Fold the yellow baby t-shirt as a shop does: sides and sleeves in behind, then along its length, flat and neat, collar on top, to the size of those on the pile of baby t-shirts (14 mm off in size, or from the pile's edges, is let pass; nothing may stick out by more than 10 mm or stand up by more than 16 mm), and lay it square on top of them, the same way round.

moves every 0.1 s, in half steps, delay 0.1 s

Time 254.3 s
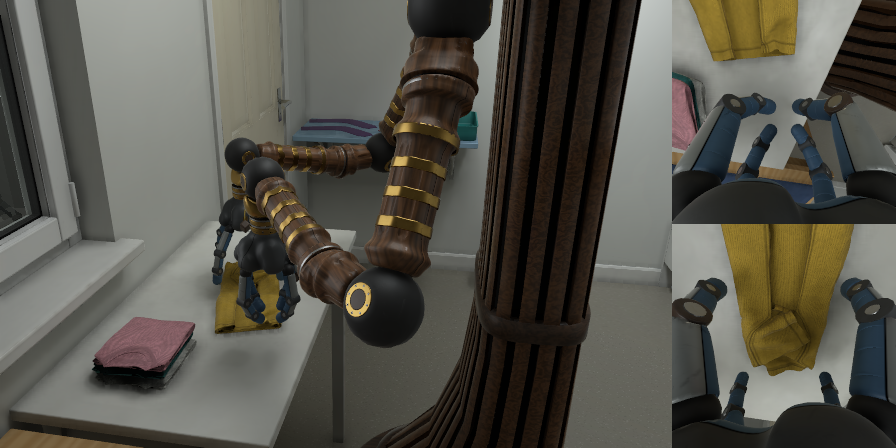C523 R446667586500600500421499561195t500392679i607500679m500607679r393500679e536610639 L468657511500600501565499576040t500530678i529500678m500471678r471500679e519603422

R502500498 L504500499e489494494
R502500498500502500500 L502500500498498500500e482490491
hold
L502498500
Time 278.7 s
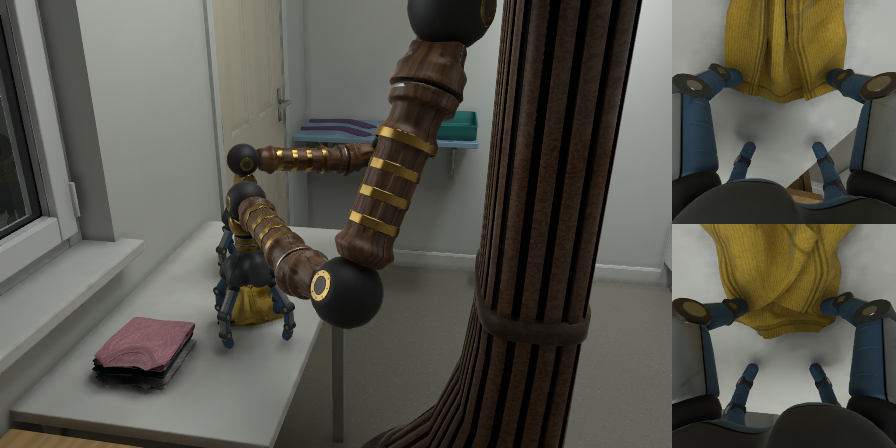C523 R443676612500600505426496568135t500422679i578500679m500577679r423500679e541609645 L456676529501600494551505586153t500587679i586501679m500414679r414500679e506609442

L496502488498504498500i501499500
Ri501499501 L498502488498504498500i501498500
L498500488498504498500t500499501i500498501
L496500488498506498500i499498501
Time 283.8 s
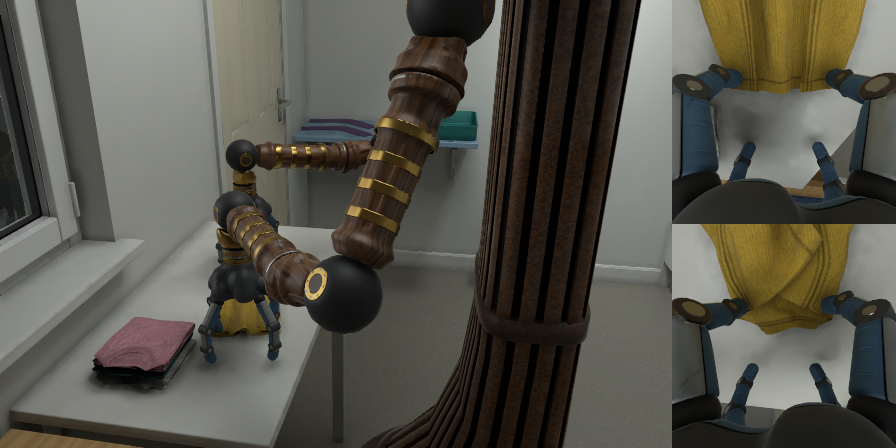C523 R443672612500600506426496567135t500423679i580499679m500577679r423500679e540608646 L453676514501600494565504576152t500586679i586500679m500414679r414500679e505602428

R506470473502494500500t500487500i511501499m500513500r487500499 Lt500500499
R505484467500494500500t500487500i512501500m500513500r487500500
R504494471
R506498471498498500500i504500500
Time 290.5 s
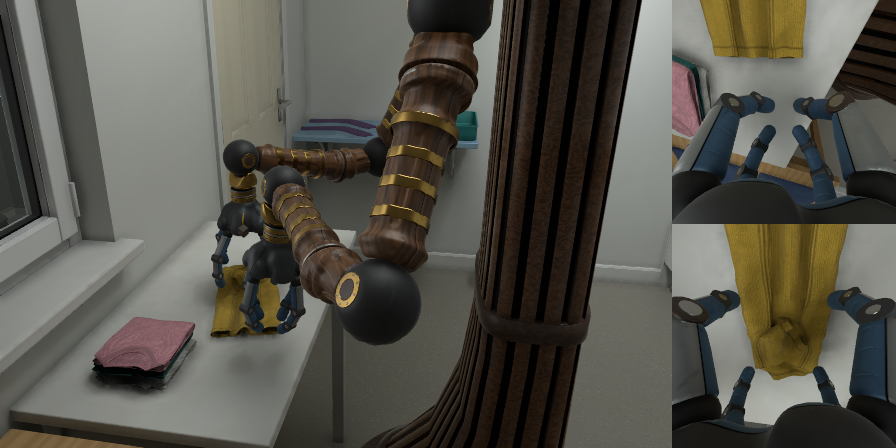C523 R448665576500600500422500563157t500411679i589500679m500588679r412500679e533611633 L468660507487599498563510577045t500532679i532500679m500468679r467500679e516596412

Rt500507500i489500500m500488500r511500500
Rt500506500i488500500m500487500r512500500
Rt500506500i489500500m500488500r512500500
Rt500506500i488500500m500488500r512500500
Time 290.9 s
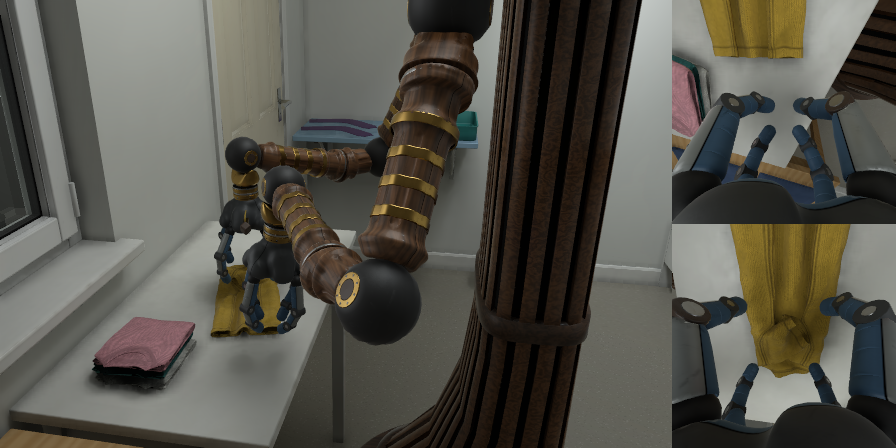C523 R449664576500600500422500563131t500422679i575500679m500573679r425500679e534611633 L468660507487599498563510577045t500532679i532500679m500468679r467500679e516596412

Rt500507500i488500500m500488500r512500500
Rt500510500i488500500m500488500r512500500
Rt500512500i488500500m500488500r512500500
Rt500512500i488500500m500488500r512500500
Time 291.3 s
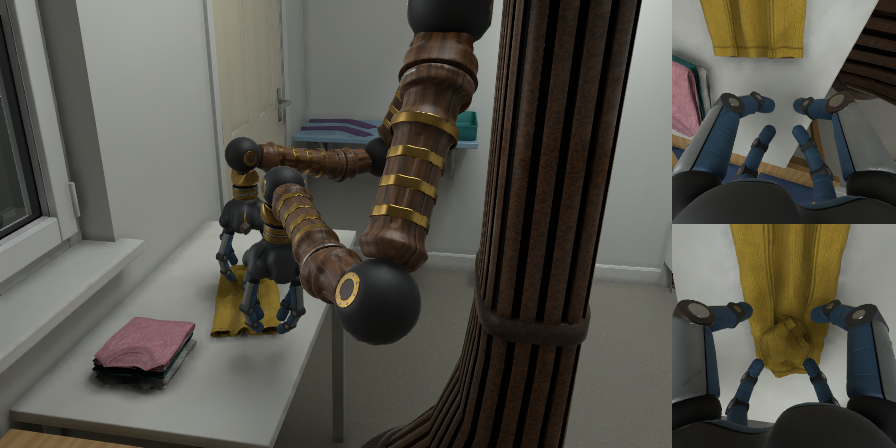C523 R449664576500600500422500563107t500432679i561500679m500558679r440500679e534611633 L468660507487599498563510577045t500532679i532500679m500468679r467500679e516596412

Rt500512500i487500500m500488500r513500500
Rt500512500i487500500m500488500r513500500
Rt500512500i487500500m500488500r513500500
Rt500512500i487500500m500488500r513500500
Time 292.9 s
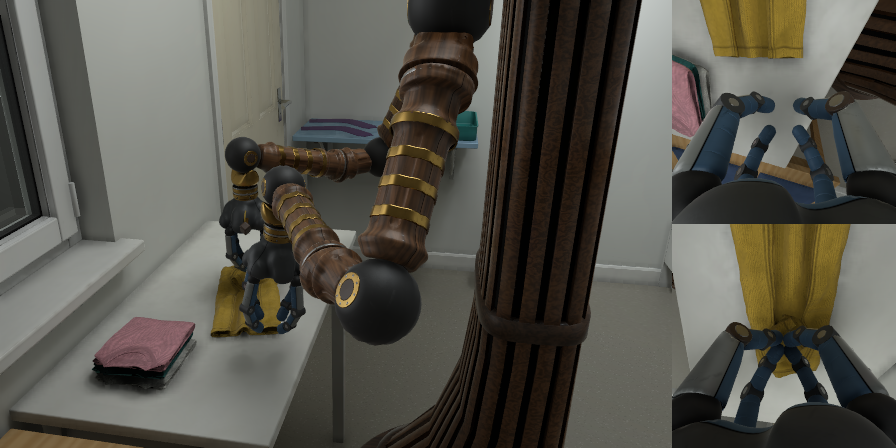C523 R449664576500600500422500563009t500484676i513500675m500513674r488500675e534611633 L468660507487599498563510577045t500532679i532500679m500468679r467500679e516596412

hold
hold
hold
Rm500501501
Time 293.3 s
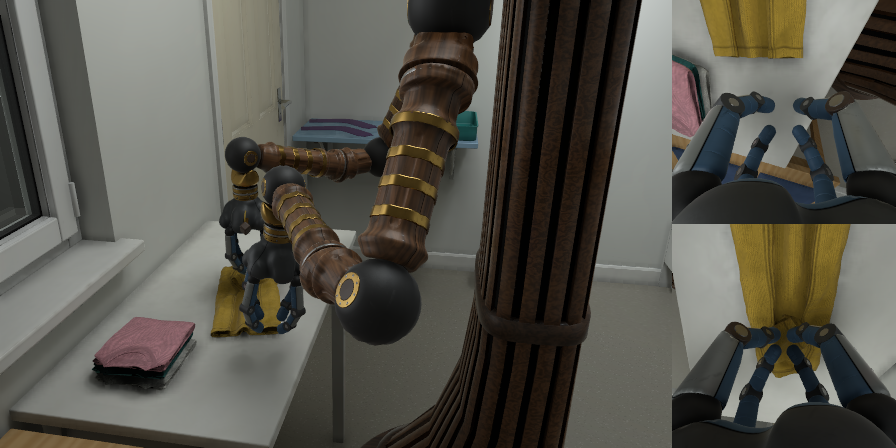C523 R449664576500600500422500563021t500479678i520500678m500520678r480500678e534611633 L468660507487599498563510577045t500532679i532500679m500468679r467500679e516596412

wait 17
R502512500
R502524500
R502530502
R503530504e502500502
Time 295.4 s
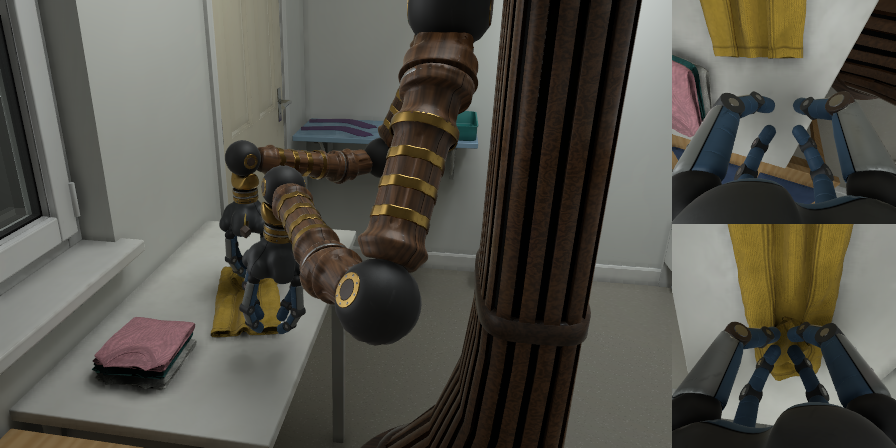C523 R449667576500600500422500563022t500479679i520500679m500521679r480500679e535612633 L468660507487599498563510577045t500532679i532500679m500468679r467500679e516596412

R502528502
R502526502
R502520500
R502516502
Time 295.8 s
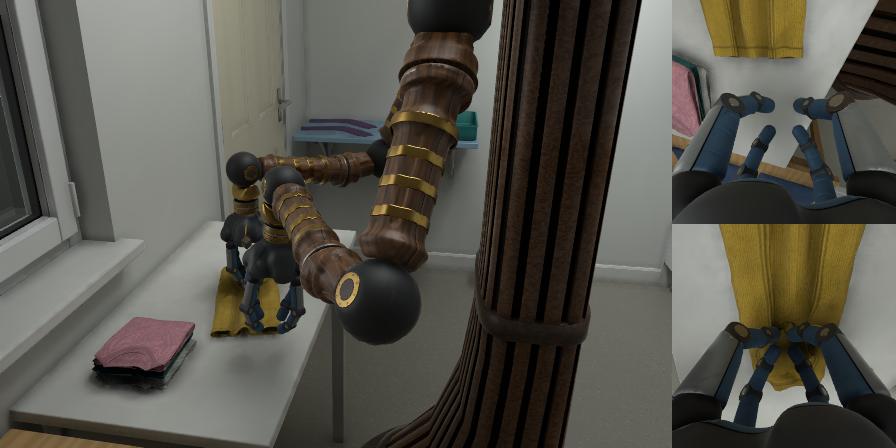C523 R449673576500600500422500563022t500479679i520500679m500521679r480500679e536612632 L468660507487599498563510577045t500532679i532500679m500468679r467500679e516596412

R502512502
R502508502
R502506500r499500500
hold
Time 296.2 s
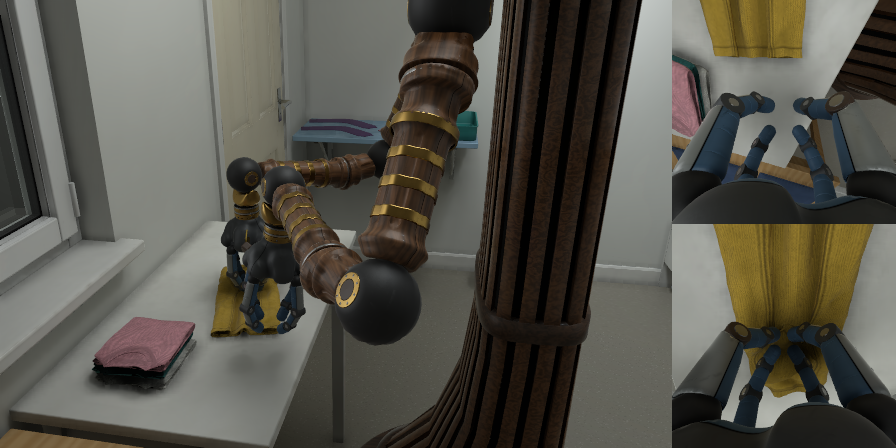C523 R449676576500600500422500563022t500479679i520500679m500521679r480500679e537613632 L468660507487599498563510577045t500532679i532500679m500468679r467500679e516596412

hold
Rr498500501
hold
Ri501501501
hold
Rt500500501r498500502
hold
Rm500501501
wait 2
R502492502r497501501
R502480502i502500501
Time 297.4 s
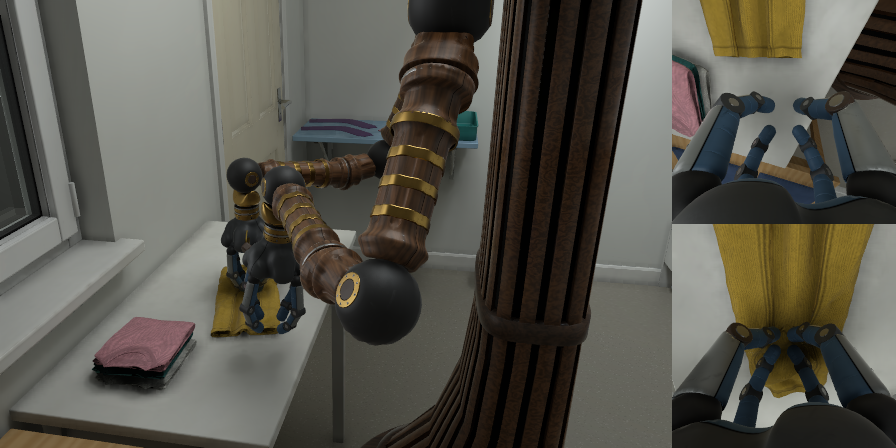C523 R449676576500600500422500563021t500479679i520500679m500520679r480500679e537613632 L468660507487599498563510577045t500532679i532500679m500468679r467500679e516596412

R502470502t500500499m500501500
R502464502i500500499r500500499
R501468506i499500499m500500499r502499499e486492512
R502474514e490492516
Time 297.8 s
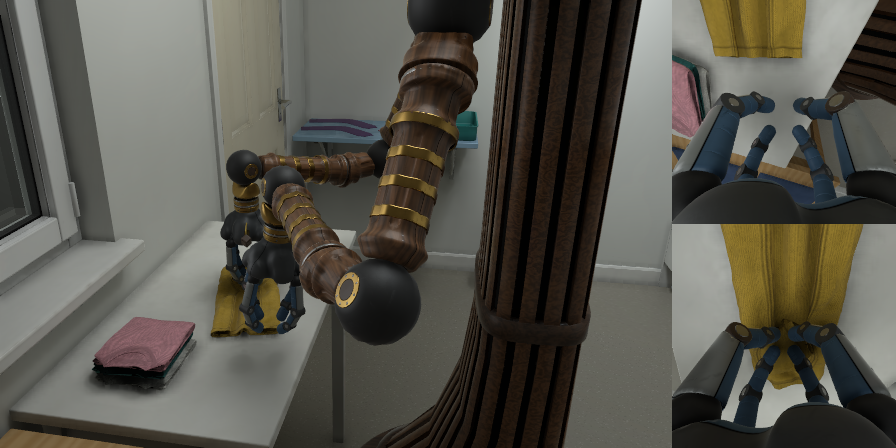C523 R449670576500600500422500563022t500479679i521500679m500521679r478501680e536612632 L468660507487599498563510577045t500532679i532500679m500468679r467500679e516596412

R500482528
R500490540
R499502547502500500500
R498510543
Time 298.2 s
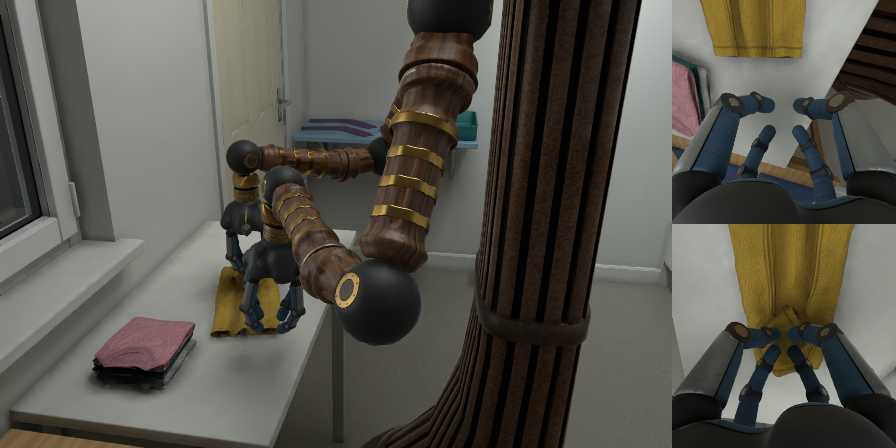C523 R448666582500600500422500563022t500479679i521500679m500521678r479500679e537611636 L468660507487599498563510577045t500532679i532500679m500468679r467500679e516596412

R499516531
R501522518
R501526506
R502526502e500498502
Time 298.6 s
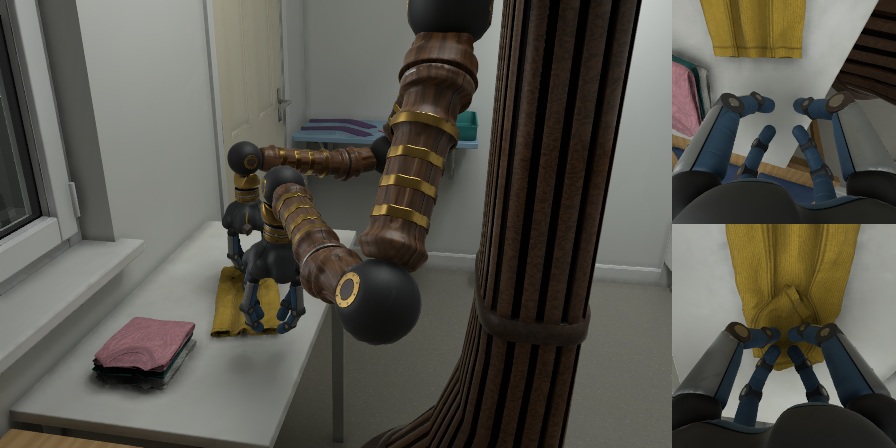C523 R448670588500600500422500562022t500479679i521500679m500521678r479500679e539611638 L468660507487599498563510577045t500532679i532500679m500468679r467500679e516596412

R502522500
R502518502
R502514502
R502510500m500500501
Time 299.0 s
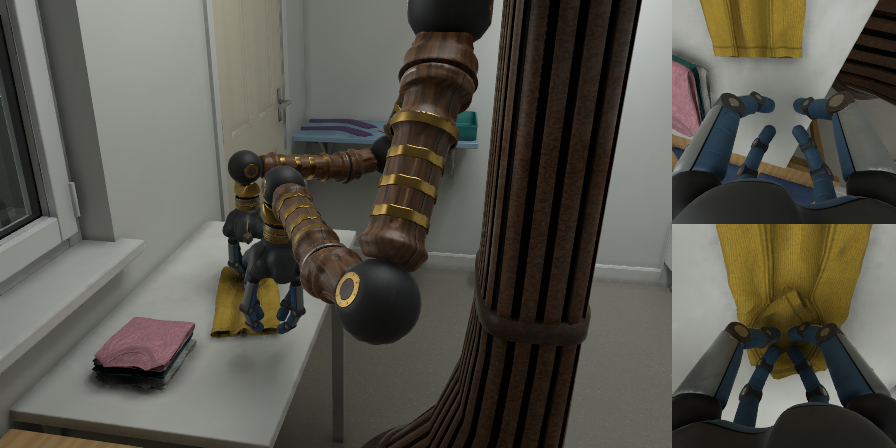C523 R448675588500600501422500562022t500479678i521500679m500521678r479500679e539611637 L468660507487599498563510577045t500532679i532500679m500468679r467500679e516595412

hold
Ri501500501
R502504502t500499501
Rr500501500
Ri502500501
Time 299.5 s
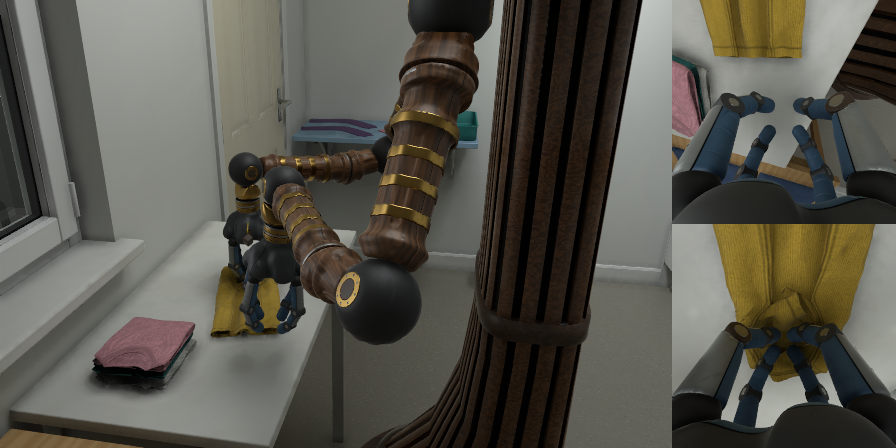C523 R448676589500600500422500563021t500479679i520500678m500520679r479500679e540611637 L468660507487599498563510577045t500532679i532500679m500468679r467500679e516595412

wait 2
Ri502500502m501501501r499500500
R502502502
R503502504t500499501i502501502
R503502506
R503502508i502501501m501502500
R504504512m500502500
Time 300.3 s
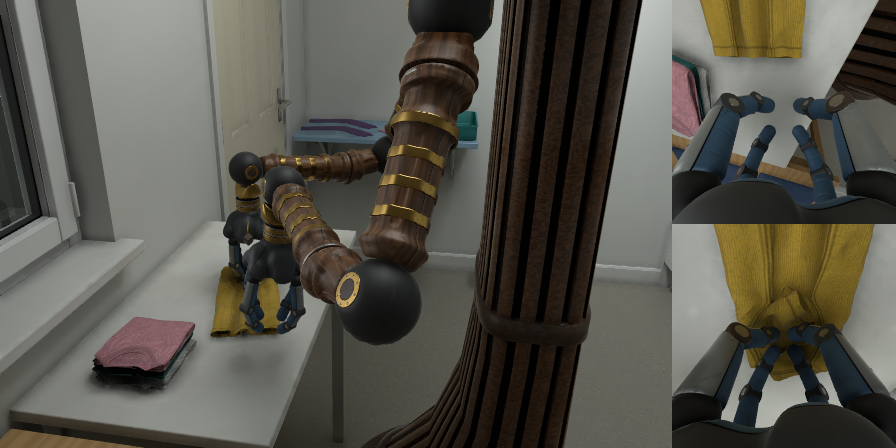C523 R448676589500600500422500563021t500479679i521500679m501520679r479500679e540611637 L468660507487599498563510577045t500532679i532500679m500468679r467500679e516595412

R504504514
R504502514i502501500
R504502514
R504504516
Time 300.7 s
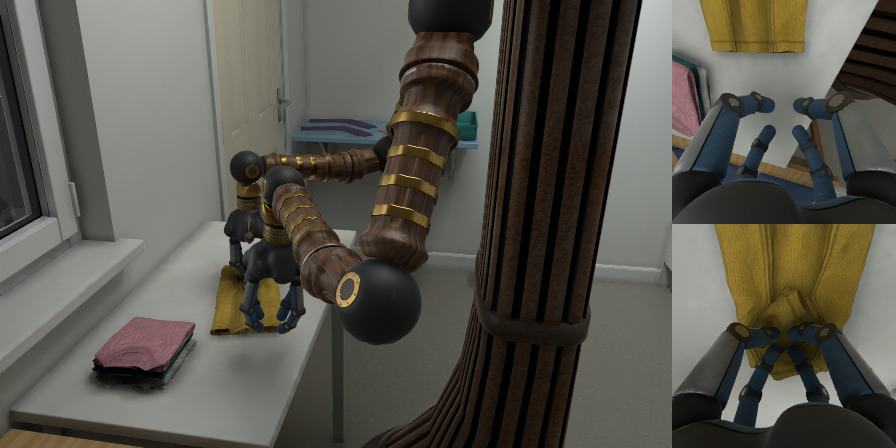C523 R448676591500600500422500562022t500479679i521500679m501521679r479500679e541611638 L468660507487599498563510577045t500532679i532500679m500468679r467500679e516595412

R504502516
R504502514m499501501
Ri501501501
Rt500500499
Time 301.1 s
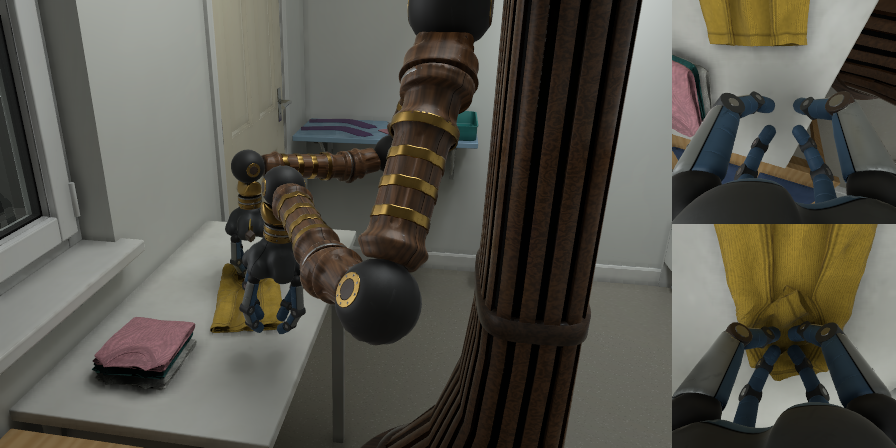C523 R448676594500600500422500562022t500479679i522500679m501521679r479500679e542611639 L468660507487599498563510577045t500532679i532500679m500468679r467500679e516595412

Ri500502500
Rm499501500
R503502504
R503502508t500500501i500501501
R504502512
R504502516
R505502517
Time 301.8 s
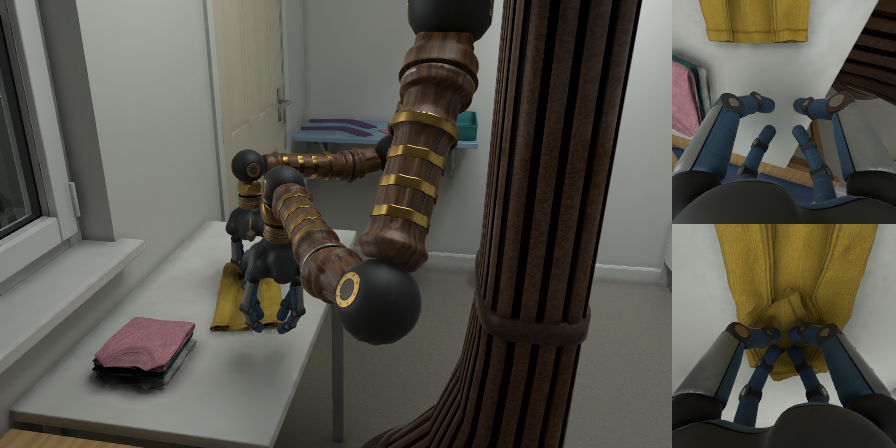C523 R448676595500600500422500563022t500480679i521501679m500521679r479500679e542611640 L468660507487599498563510577045t500532679i532500679m500468679r467500679e516595412

R503502520t500499500
R503502520
R505502517i501500500
R505502517
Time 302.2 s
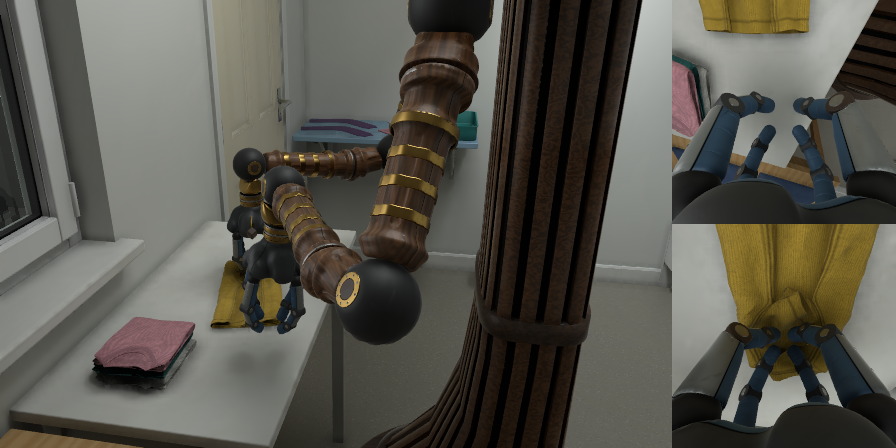C523 R449676598500600500422500563022t500479679i521501679m500521679r479500679e544611641 L468660507487599498563510577045t500532679i532500679m500468679r467500679e516595412

R505502517e500494512
R504502516
R504502514
R503502510m500500501
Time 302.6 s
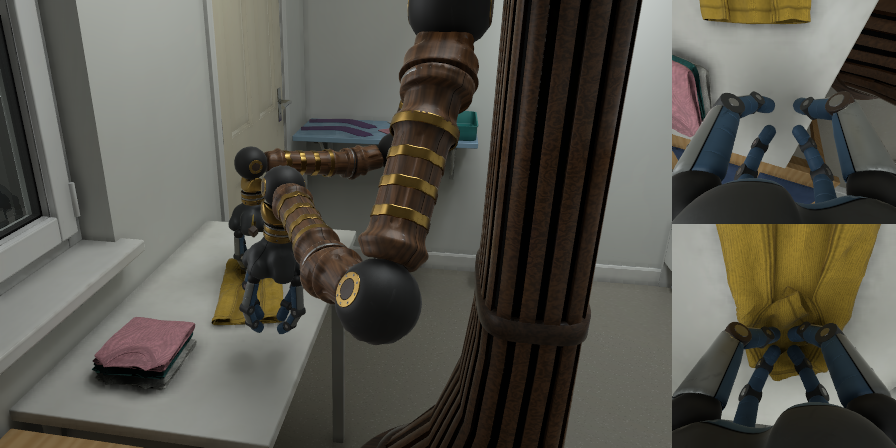C523 R449676601500600500422500563022t500479679i521500679m500521679r479500679e545610643 L468660507487599498563510577045t500532679i532500679m500468679r467500679e516595412

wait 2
R502502502
hold
Ri500500501
Rm499501500
L500498502
L496498513502500500500
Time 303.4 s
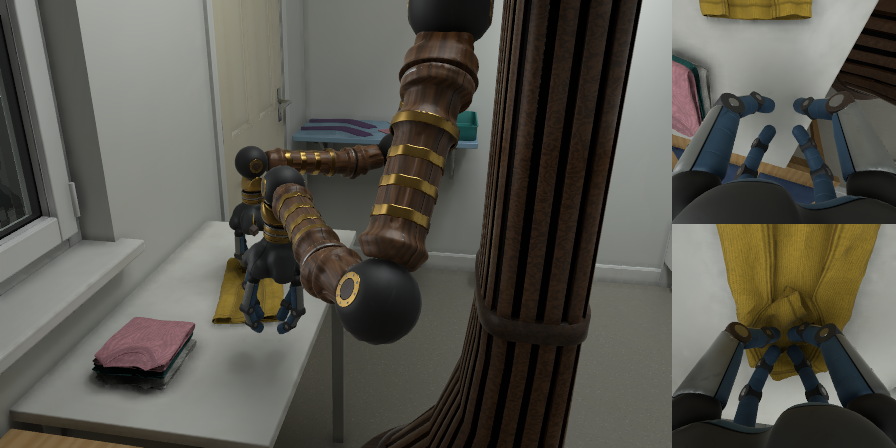C523 R449676602500600500422500563022t500479679i521500679m500520679r479500679e545610643 L468660507487599498563510577045t500532679i532500679m500468679r467500679e516595412

L490498526504500499500
L483496535506500499500
Ri501501500m500501500 L480496540508500497500
Rt500500501 L478496544510500497500
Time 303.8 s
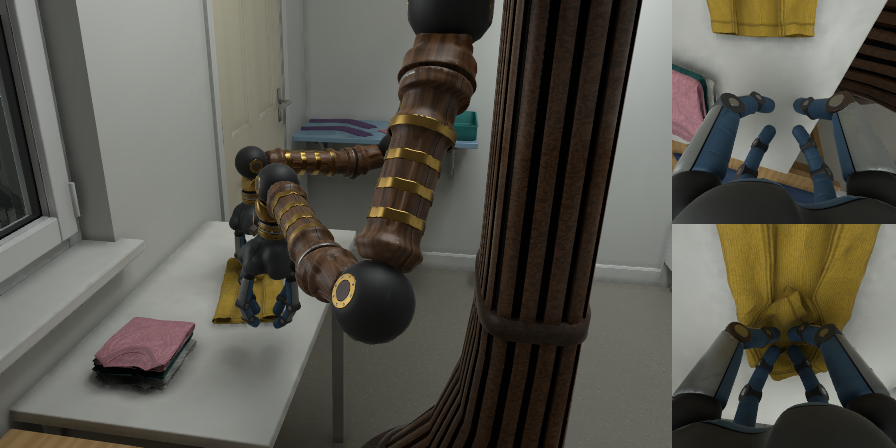C523 R449676602500600500422500563022t500479679i521500679m500521679r479500679e545610643 L465660513488599501563507578045t500532679i532500679m500468679r467500679e515598416

L475498546510502498500
R502502502 L473500549512502498500
L471500549512500498500
L471502551512500498500
